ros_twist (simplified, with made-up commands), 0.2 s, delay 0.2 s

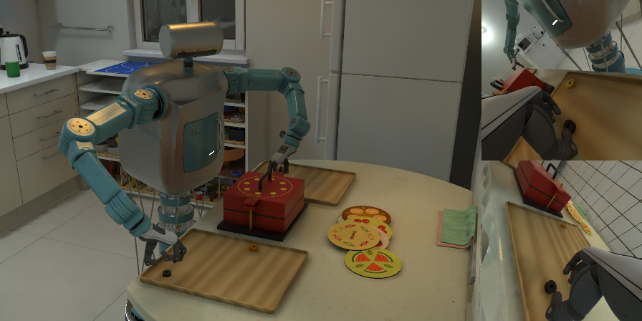R 425 -523 799, 0 0 -100, 69 72 0, 24, tips 16 20 106, 16 74 107, 6 44 74. L 343 227 787, 0 0 -100, 15 99 0, 20, tips 17 -23 106, 17 -72 108, 6 -43 74. Base. Camera 1369 -1509 1614, -53 77 -35, 82 57 -1

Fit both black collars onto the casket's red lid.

right_twist: {linear: {x: 0.000, y: 0.000, z: 0.000}, angular: {x: 0.00, y: 0.00, z: 0.00}}
right_gripper: {position: 0.020}
right_thumb: {thumb_x: 0.004, thumb_y: 0.010, thumb_z: 0.002}
right_index: {index_x: 0.001, index_y: 0.001, index_z: -0.002}
right_middle: {middle_x: -0.005, middle_y: 0.000, middle_z: -0.004}
left_twist: {linear: {x: 0.000, y: 0.000, z: 0.000}, angular: {x: 0.00, y: 0.00, z: 0.00}}
left_gripper: {position: 0.020}
left_thumb: {thumb_x: 0.000, thumb_y: 0.000, thumb_z: 0.000}
left_index: {index_x: 0.000, index_y: 0.000, index_z: 0.000}
left_middle: {middle_x: 0.000, middle_y: 0.000, middle_z: 0.000}
cmd_vel: {linear: {x: 0.000, y: 0.000}, angular: {z: 0.00}}
